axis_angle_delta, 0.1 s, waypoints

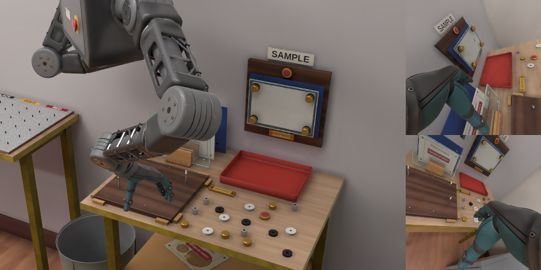R 15 -251 147, 1 -1 -100, 99 17 1, 96, tips 15 -12 123, 21 106 124, 4 106 125, -13 107 122. L 278 82 259, -1 1 -100, -98 18 1, 96, tips 15 12 123, 21 -106 124, 4 -106 125, -13 -107 122. Base. Camera -371 -1451 1025, 37 80 -47, 91 -41 1

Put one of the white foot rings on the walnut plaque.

right position: 0.0 0.0 0.0; rotation: -0.22 -0.35 -0.91 0.2
left position: 0.0 0.0 0.0; rotation: 0.99 -0.13 0.08 0.1
base: 1.2 -1.3 7.3
